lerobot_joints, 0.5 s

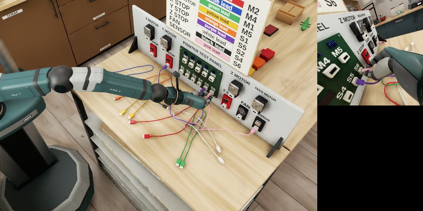R joints -51 74 40 -1 77, 591 719 78, -3 90 -44, 100 0 -7, 0, tips 14 37 124, 17 58 126, 7 45 63. Torso joints 610. Base. Camera 1023 34 1009, -45 42 -78, 69 73 -1
{"j1.pos": -51.3, "j2.pos": 73.8, "j3.pos": 39.9, "j4.pos": -0.8, "j5.pos": 76.8, "grip.pos": 0, "thumb_x.pos": 13.9, "thumb_y.pos": 36.9, "thumb_z.pos": 123.9, "index_x.pos": 17.3, "index_y.pos": 57.8, "index_z.pos": 126.3, "middle_x.pos": 6.8, "middle_y.pos": 44.7, "middle_z.pos": 62.9, "t1.pos": 610.5, "forward.pos": 0.0, "left.pos": 0.0, "turn_left.pos": 0.0}

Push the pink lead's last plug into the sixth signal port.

{"j1.pos": -51.5, "j2.pos": 73.3, "j3.pos": 41.0, "j4.pos": -1.4, "j5.pos": 76.8, "grip.pos": 0, "thumb_x.pos": 21.1, "thumb_y.pos": 64.0, "thumb_z.pos": 111.9, "index_x.pos": 21.6, "index_y.pos": 28.3, "index_z.pos": 112.3, "middle_x.pos": 6.8, "middle_y.pos": 44.6, "middle_z.pos": 62.8, "t1.pos": 610.5, "forward.pos": 0.0, "left.pos": 0.0, "turn_left.pos": 0.0}
